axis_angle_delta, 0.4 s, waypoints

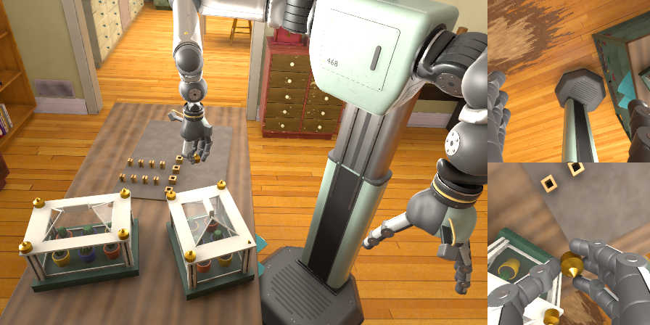R 437 -274 189, -1 -1 -100, -94 -34 1, 20, tips 0 -16 144, 23 10 145, 0 21 147, -23 10 144. L 449 382 377, -1 0 -100, 40 -92 0, 126, tips 0 76 145, 23 -74 147, 0 -74 147, -23 -74 147. Base. Camera 931 440 847, -56 -56 -61, -74 67 6

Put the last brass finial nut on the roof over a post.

right position: 2.2 8.8 1.4; rotation: 0.02 0.01 1.00 17.0; gripper: 0.5; thumb: 0.0 0.2 0.0; index: 0.0 0.4 0.1; middle: 0.0 -0.9 -0.2; ring: 0.0 0.3 0.1
left position: 0.0 0.0 0.0; rotation: -0.99 0.17 0.03 0.1
base: 0.0 0.0 0.0
